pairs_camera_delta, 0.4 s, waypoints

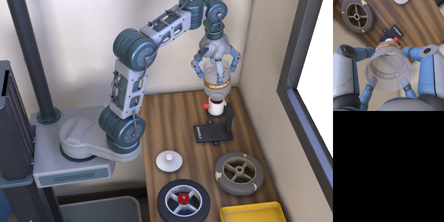R 174 -139 1467, 13 67 73, -13 -72 68, 88, tips 0 -53 156, 54 0 157, 0 54 157, -53 0 157. Base. Camera 2074, 0 -71 -71

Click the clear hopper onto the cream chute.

position x=+0 y=+4 z=+6 rotation rx=+0.0 ry=-0.3 rz=+0.2 grip=-15 thumb thumb_x=+0 thumb_y=+36 thumb_z=-12 index index_x=-52 index_y=+0 index_z=-23 middle middle_x=+0 middle_y=-54 middle_z=-22 ring ring_x=+53 ring_y=+0 ring_z=-23 | base forward=+0 left=+0 turn_left=+0.0
